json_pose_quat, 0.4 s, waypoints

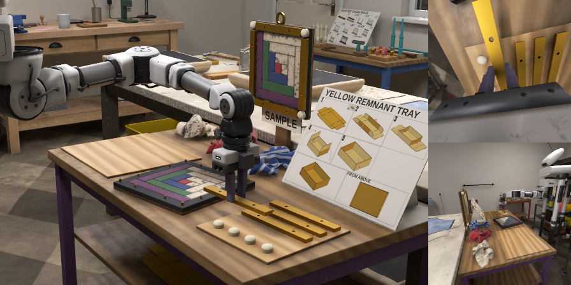R 727 -153 79, 1 0 -100, 90 43 1, 23. Base. Camera 297 -1573 642, 25 93 -28, 97 -25 0
{"arm": {"position": [0.727, -0.153, 0.079], "rotation": [0.004, 0.535, 0.845, 0.002], "gripper": 0.023}, "base": [0.000, 0.000, 0.000]}

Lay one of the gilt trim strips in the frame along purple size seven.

{"arm": {"position": [0.639, -0.013, 0.082], "rotation": [0.002, 0.505, 0.863, -0.003], "gripper": 0.000}}
